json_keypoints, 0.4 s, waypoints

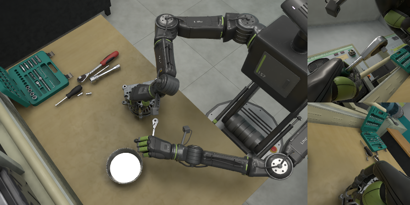R 547 -284 900, 2 0 -100, 55 -84 1, 4, tips 15 37 124, 24 56 125, 6 56 125, -10 40 64, -22 40 58. L 664 -165 904, 63 -63 -46, -30 35 -89, 0, tips 24 -67 106, 21 -45 62, 6 -40 64, -10 -39 62, -18 -34 50. Camera 855 181 1968, -30 -37 -88, -76 65 -1
{"right": {"points": [544.9, -283.9, 1019.5, 540.6, -273.4, 899.4, 553.9, -293.7, 899.6], "thumb": [15.2, 36.8, 123.9], "index": [23.9, 55.8, 124.9], "middle": [5.9, 56.3, 124.6], "ring": [-10.0, 40.3, 63.7], "little": [-21.5, 39.6, 57.5]}, "left": {"points": [588.9, -89.4, 959.4, 661.0, -161.6, 895.5, 667.0, -168.6, 913.3], "thumb": [24.3, -67.0, 105.9], "index": [21.2, -45.2, 62.1], "middle": [5.6, -40.2, 63.8], "ring": [-10.1, -38.7, 61.6], "little": [-17.8, -33.7, 49.5]}}

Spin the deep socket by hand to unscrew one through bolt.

{"right": {"points": [543.3, -285.0, 1021.0, 535.9, -282.8, 900.8, 555.7, -286.3, 901.3], "thumb": [15.6, 42.9, 121.7], "index": [22.9, 51.0, 124.2], "middle": [5.9, 53.7, 123.6], "ring": [-10.0, 40.2, 59.2], "little": [-20.6, 40.6, 54.9]}, "left": {"points": [588.5, -90.1, 960.1, 660.5, -162.3, 896.0, 666.5, -169.3, 913.8], "thumb": [25.8, -84.0, 90.5], "index": [20.2, -40.4, 60.2], "middle": [5.7, -40.3, 63.8], "ring": [-11.1, -40.9, 58.3], "little": [-16.0, -36.4, 49.2]}}
